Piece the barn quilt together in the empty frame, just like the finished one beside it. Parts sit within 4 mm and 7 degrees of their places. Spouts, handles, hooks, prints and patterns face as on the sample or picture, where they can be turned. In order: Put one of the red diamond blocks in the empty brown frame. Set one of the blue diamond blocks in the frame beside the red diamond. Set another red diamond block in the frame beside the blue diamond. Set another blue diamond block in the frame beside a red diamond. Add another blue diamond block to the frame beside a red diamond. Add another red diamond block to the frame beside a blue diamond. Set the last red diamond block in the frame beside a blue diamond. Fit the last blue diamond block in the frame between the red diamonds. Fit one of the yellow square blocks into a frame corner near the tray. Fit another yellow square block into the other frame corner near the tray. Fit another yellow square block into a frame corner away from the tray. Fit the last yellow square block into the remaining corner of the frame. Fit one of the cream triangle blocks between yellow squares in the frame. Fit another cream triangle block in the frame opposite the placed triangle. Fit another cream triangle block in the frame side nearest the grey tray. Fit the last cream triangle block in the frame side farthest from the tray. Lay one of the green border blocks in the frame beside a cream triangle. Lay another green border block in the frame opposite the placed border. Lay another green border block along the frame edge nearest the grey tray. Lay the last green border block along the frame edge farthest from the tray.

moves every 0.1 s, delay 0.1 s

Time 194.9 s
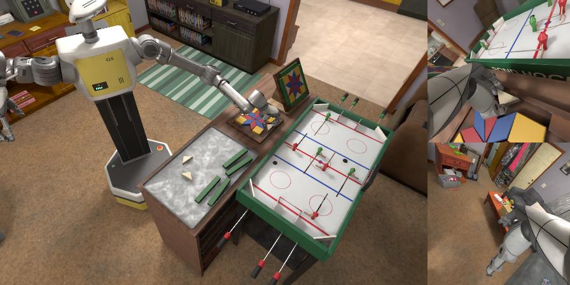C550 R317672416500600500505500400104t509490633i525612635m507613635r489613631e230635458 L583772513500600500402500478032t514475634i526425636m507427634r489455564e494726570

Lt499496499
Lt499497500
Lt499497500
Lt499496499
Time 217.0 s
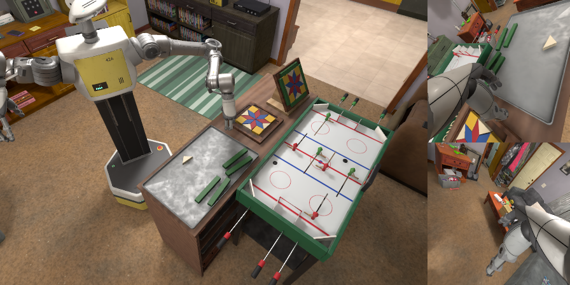C550 R317672416500600500505500400104t509490633i525612635m507613635r489613631e231635458 L511749492496598519476480595057t513486634i525412635m507412635r489457571e497703594

L455500467497501500500
L455504468495503500500
L455507469493504499500
L455510469492507499500
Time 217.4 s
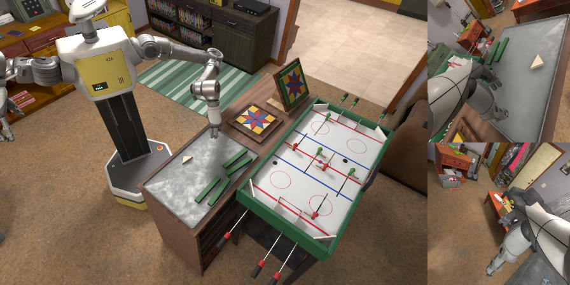C550 R317672415500600500505500400104t509490633i525612635m507613635r489613631e231635458 L493751478498599513479486597057t513486634i525412635m507412635r489457571e497713583

L456513469492510499500
L458517469493513500500
L459518470494514500500e486531472
L461519471495514500500
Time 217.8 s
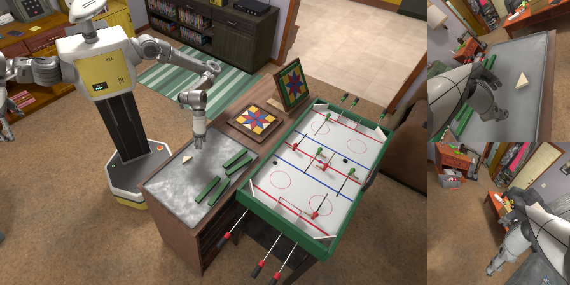C550 R316672416500600500505500400104t509490633i525612635m507613635r489613631e231635458 L475758464500600504496496600057t513486634i525412635m507412635r489457571e493726571

L464519473496513501500
L471518478497511501500
L477516483497509501500
L485513490498506500500
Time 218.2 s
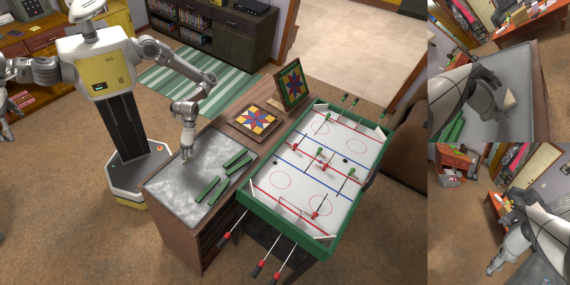C550 R316672415500600500505500400104t509490633i525612635m507613635r489613631e230635458 L462766454500600500512500599057t513486634i525412635m507412635r489457571e488734561

L492510495
L497505499499501500500
hold
hold
